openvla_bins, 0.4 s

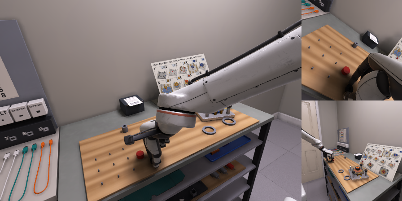R 9 208 565, 7 90 42, -36 -37 86, 8, tips 21 46 177, 22 89 179, 9 61 105, -14 57 94, -30 55 85. Base. Camera 1257, -8 -91 -42

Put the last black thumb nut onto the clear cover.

128 128 128 128 128 128 0 129 135 127 129 122 127 128 129 122 128 128 123 129 129 124 128 128 128
